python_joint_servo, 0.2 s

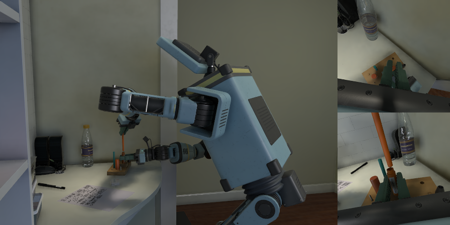R joints 58 13 -62 93 -37 -31 -112, 581 71 68, 84 53 -9, 53 -85 0, 15. L joints 129 33 -102 112 58 -62 -110, 578 68 201, 60 -23 -76, -35 -94 1, 8. Torso joints 380. Base. Camera -380 1300 506, 48 -87 -13, -87 -49 0
right.servo_j([1.014, 0.226, -1.075, 1.627, -0.648, -0.539, -1.947])
right.gripper.move(0.015)
left.servo_j([2.250, 0.571, -1.779, 1.958, 1.006, -1.084, -1.913])
left.gripper.move(0.008)
torso.move(0.380)
base.move(0.000, 0.000, 0.000)

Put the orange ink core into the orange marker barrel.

right.gripper.move(0.000)
left.servo_j([2.250, 0.569, -1.782, 1.957, 1.006, -1.088, -1.916])
left.gripper.move(0.007)
